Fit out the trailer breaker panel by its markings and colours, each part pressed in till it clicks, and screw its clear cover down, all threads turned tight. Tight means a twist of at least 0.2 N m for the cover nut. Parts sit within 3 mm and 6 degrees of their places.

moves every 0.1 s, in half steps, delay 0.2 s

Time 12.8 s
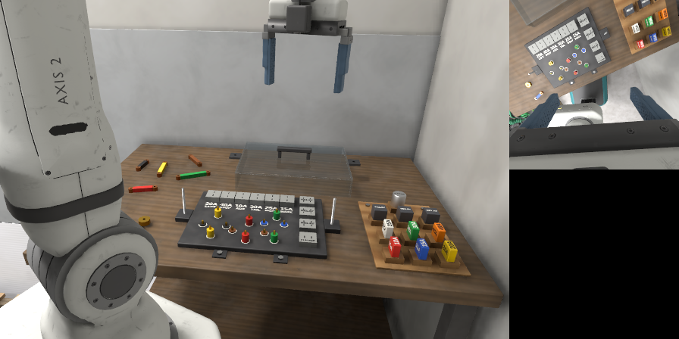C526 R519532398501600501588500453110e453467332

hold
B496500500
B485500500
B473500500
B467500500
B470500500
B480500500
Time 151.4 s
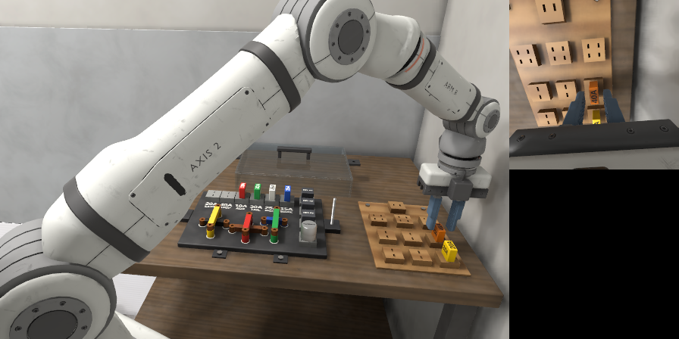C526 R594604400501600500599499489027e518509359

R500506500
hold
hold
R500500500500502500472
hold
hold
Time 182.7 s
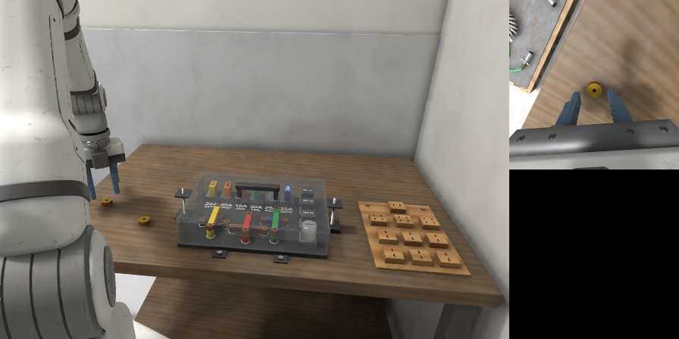C526 R410607439500600500587500550041e430484374

R500536500
R500520500
hold
hold
R500500500500500500460
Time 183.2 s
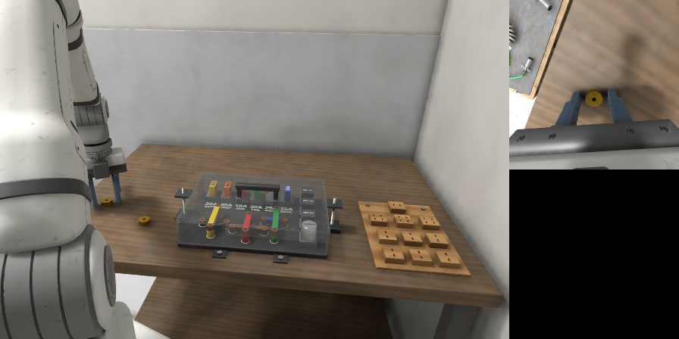C526 R410613439500600500589500545041e428487378

R500500500500500500460
R500500500500500500462
hold
hold
hold
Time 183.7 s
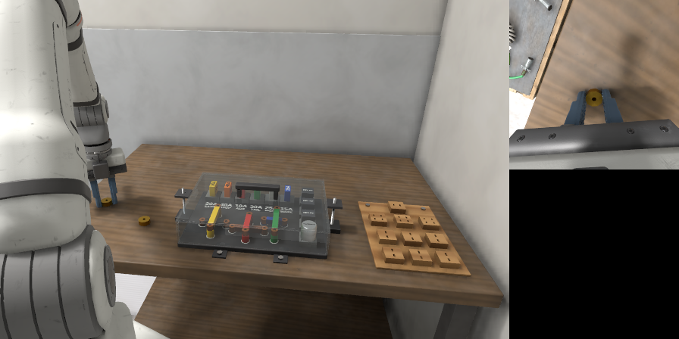C526 R410613439500600500589500545024e428487378

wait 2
R500492500
R502484499500496500500
R514470496500482500500
R528464492500466500500
R547460488500444500500
R560464483500428500500
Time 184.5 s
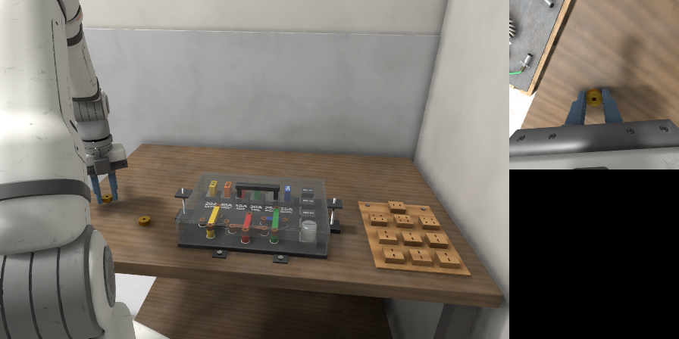C526 R412609438500600500585500552024e429485376

R566466482500418500500
R566468482500416500500
R566470482500416500500
R568474481499416498500
R568474481499414498500
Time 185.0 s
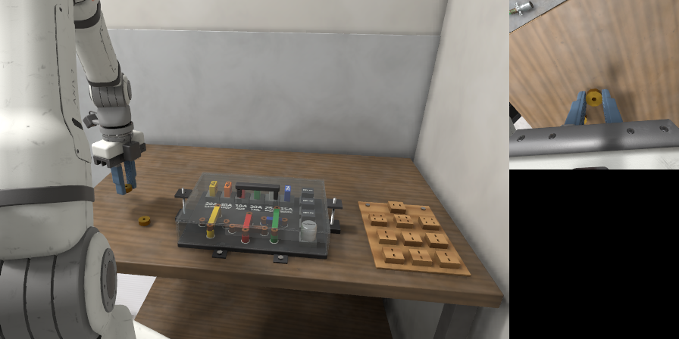C526 R426601434500600501537499593024e437479368

R566474482499414498500
R566474482500416500500
R566476482500416500500
R566478482500416500500
R564480483499416498500
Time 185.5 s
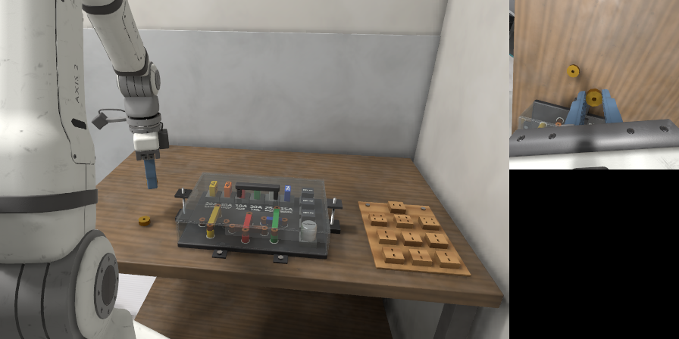C526 R442595430500600501472499596024e444475360

R560484483499422498500
R552490485500434500500
R536498490500454500500
R522506494500472500500
R508506498499486498500
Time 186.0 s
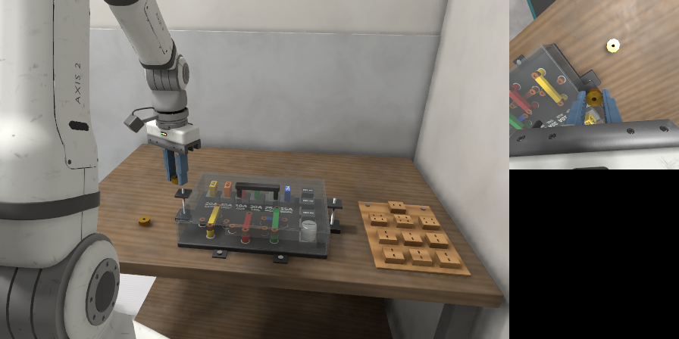C526 R458591426500600501416499554024e450473354

hold
hold
hold
R501502502
R500506504
R500508504
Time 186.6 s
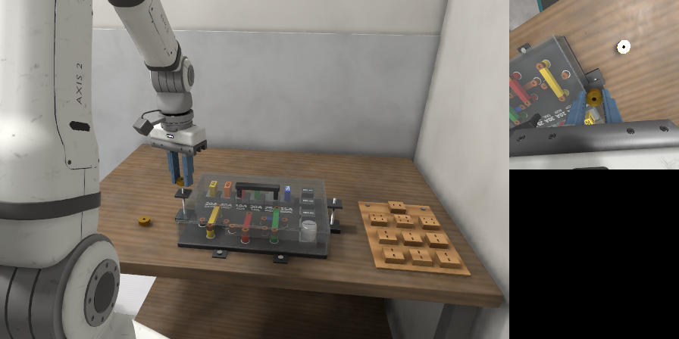C526 R460592425501600501411500546024e450473354

R499510503
R500512500
R499512498
R500512500
R500512500
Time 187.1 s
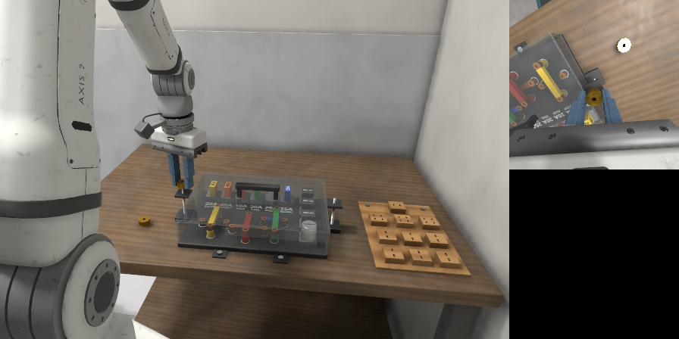C526 R460594426501600501412500547024e451474356

R500512500
R500508500
R500500500
hold
hold
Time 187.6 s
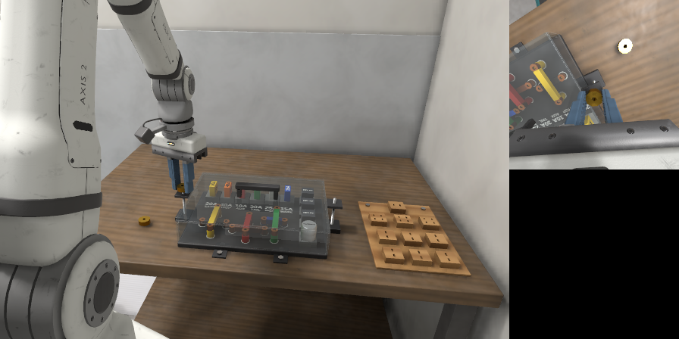C526 R460596426501600501412500547024e451474358

hold
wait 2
R501500502500544500500
R501500502500588500500
R501500502502614499500
R501500502502616499500
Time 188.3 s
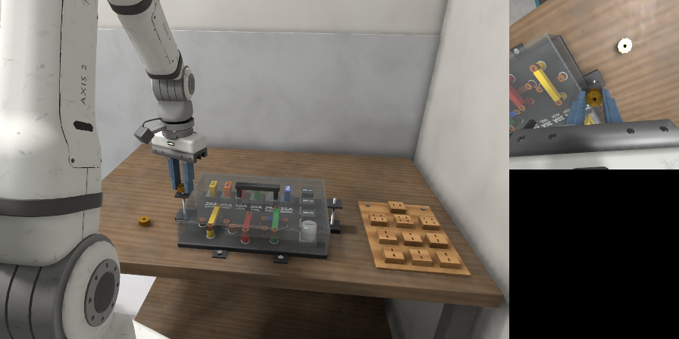C526 R460596426501600500416500554024e451474358

R501500502502616499500
R501500502502616499500
R501500502502616499500
R501500502502616499500
R501500502502616499500
